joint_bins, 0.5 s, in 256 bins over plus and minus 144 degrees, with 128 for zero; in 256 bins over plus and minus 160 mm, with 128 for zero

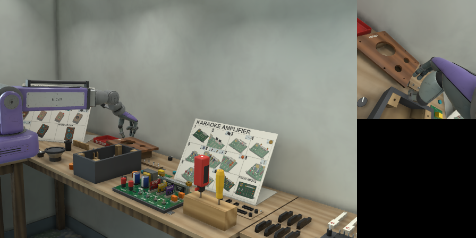R joints 2 86 16 -1 -49 2, 656 -13 151, -1 0 -100, 100 -7 -1, 35, tips 15 23 122, 24 73 123, 6 73 123, -8 32 79, -18 32 70. Torso joints 690. Base. Camera -577 -1536 646, 71 67 -21, 69 -72 3

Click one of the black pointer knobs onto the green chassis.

142 128 145 147 122 95 97 128 128 128 128 128 128 128 128 128 128 128 128 128 128 128 128 128 128 128
